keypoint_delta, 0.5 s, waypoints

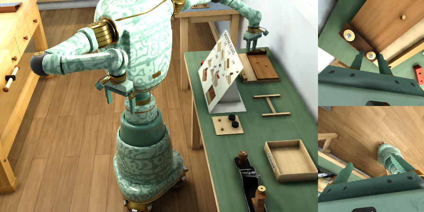R -189 859 1177, -1 100 1, -81 -1 58, 110. L 528 1093 2043, 0 100 0, -83 0 -56, 41. Base. Camera 1157, -3 59 80, 100 4 0

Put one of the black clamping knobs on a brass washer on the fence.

R500500500 L507470470497500498504500504 B500500500
